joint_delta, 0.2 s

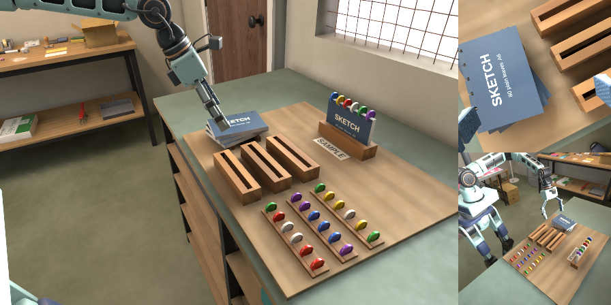R joints -78 76 -77 101 73 51 7, 565 199 111, 36 -20 -91, -41 -91 4, 138. Torso joints 438. Base. Camera 212 -377 457, 45 70 -56, 81 -58 -7

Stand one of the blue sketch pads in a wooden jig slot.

R462540465500541480503500 B500500500
